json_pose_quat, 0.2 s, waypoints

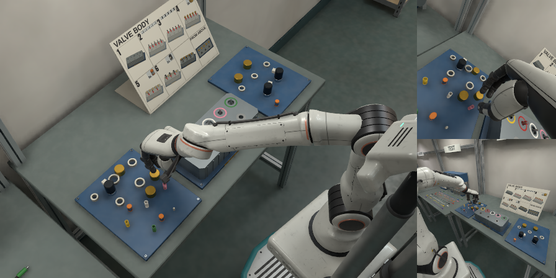R 513 349 107, 2 0 -100, 98 19 2, 22, tips 21 45 177, 34 88 178, 9 88 178, -14 57 94, -30 55 85. Base. Camera -111 679 1224, 45 -38 -81, -64 -77 0
{"arm": {"position": [0.513, 0.349, 0.107], "rotation": [0.011, 0.636, 0.772, 0.006], "gripper": 0.022, "thumb": [0.021, 0.045, 0.177], "index": [0.034, 0.088, 0.178], "middle": [0.009, 0.088, 0.178], "ring": [-0.014, 0.057, 0.094], "little": [-0.030, 0.055, 0.085]}, "base": [0.000, 0.000, 0.000]}

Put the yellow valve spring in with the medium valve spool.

{"arm": {"position": [0.501, 0.399, 0.097], "rotation": [0.006, 0.632, 0.775, 0.006], "index": [0.034, 0.089, 0.178], "ring": [-0.014, 0.057, 0.093], "little": [-0.030, 0.056, 0.084]}}
